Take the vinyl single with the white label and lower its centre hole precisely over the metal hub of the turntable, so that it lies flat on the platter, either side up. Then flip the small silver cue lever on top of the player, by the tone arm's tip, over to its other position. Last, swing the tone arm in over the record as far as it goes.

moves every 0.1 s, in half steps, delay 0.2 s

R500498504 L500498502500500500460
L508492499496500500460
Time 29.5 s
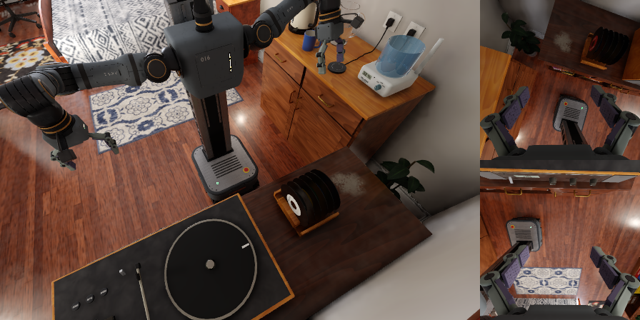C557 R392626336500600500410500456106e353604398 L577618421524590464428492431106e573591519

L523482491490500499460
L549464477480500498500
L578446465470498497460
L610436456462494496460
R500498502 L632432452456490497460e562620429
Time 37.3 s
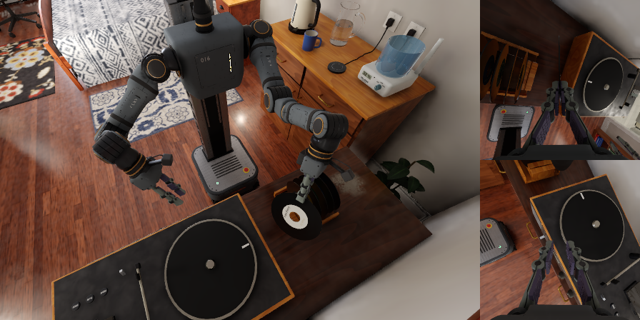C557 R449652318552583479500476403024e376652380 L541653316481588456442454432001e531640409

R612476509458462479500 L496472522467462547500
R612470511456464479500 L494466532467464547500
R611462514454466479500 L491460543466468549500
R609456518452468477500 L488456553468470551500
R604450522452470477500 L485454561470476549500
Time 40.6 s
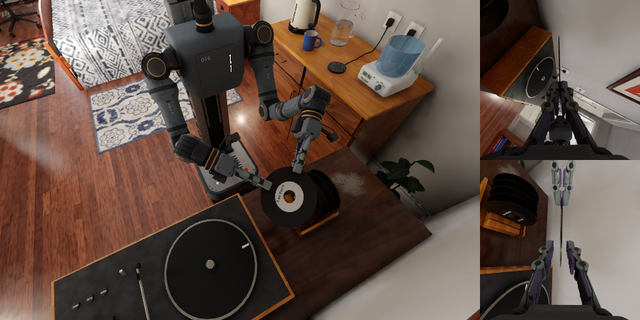C557 R511639320588537470521414454024e435676386 L537638332467538413521414454001e529675432

R500498502500500500476
hold
hold
hold
hold
hold
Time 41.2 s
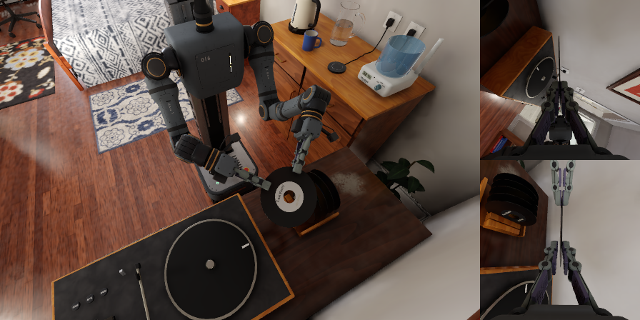C557 R511639319588537470521414454002e435676387 L537638332467538414521414454001e529675432

hold
hold
L498498502500500500526
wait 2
L500498502
hold
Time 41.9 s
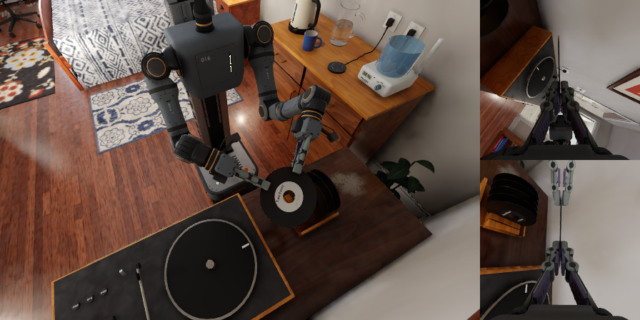C557 R511639319588537470521414454001e435676387 L537638332467538414521414454008e529674431

hold
L503494510
L507488525
R492498499498502500500 L515480546
R481502494496506502500 L524470569
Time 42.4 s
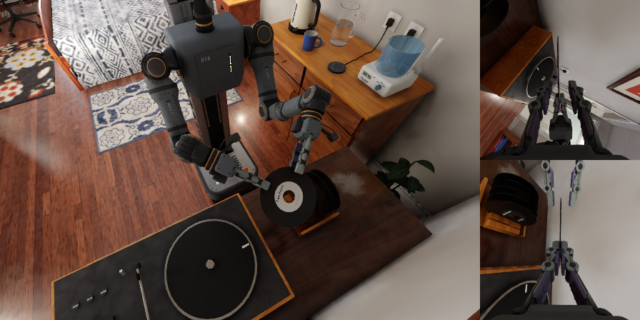C557 R511639319588538470521414454001e435676386 L537638332467538414521414454032e529674431

R458510481493512505500 L528466578
R433518466489520507500 L524468571
R407528453485528510500 L517478550
R386536441481534512500 L507486529500500500500
R375542434480538514500
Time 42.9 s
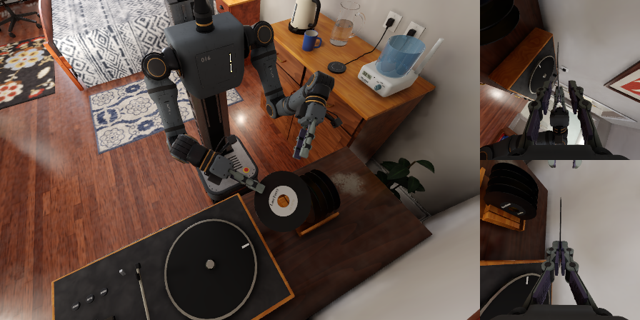C557 R506640317585538464521413456001e430677386 L541633344467538413521414454032e540676438

R371548429478540514500
R375556430478540514500
R379566430478540514500
R389570433480538514500
R400574440483534512500
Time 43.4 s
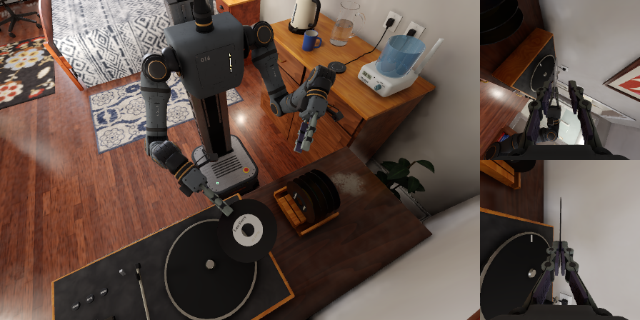C557 R482649303570539439518409463001e405678389 L542631347467538413521414454032e543676440

R419566451485526508500
R440554463489520507500
R460536477491514505500
hold
hold
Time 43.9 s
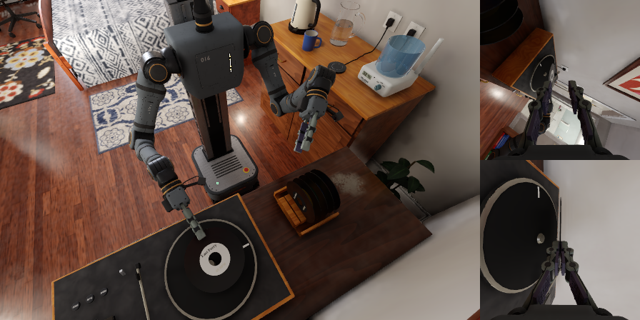C557 R463663291552535422518406470001e389677395 L542631347467538413521414454032e543676440

hold
R500500502
hold
hold
R500506502
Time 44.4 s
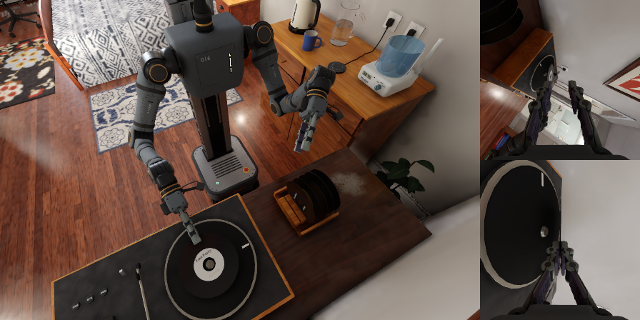C557 R460666290549534420518406471001e389677397 L542631347467538413521414454032e543676440

R500514502
R502520502
R502520502
hold
R500506502
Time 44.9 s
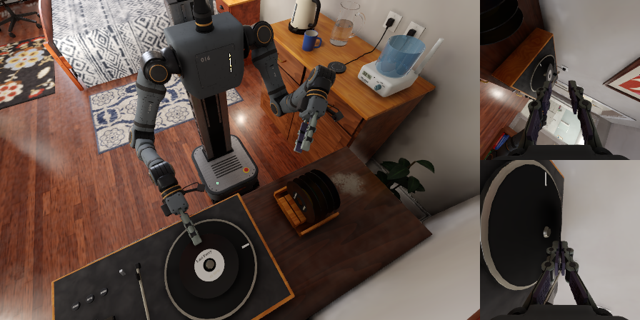C557 R460668290549534420518406471001e389678397 L542631347467538413521414454032e543676440

hold
hold
hold
R500496502500500500540
R500496502500500500540
R500496502500500500540
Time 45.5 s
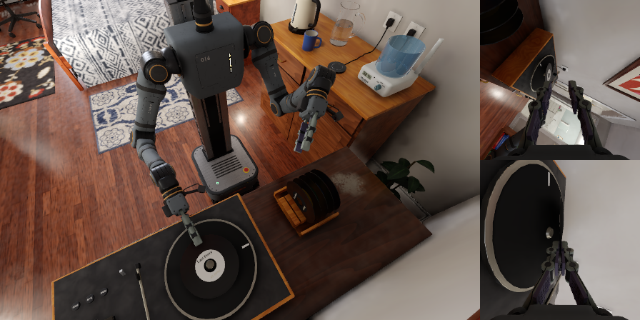C557 R461670289549534420518406471001e390679398 L542631347467538413521414454032e543676440

R500498504500500500540
R500498504500500500539
hold
hold
hold
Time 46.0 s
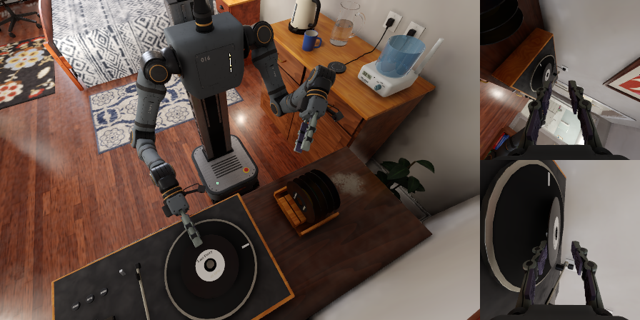C557 R461670290549534420518406471045e390679398 L542631347467538413521414454032e543676440

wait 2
R500498502
R500504502
R500514502
R500522504
R497524508
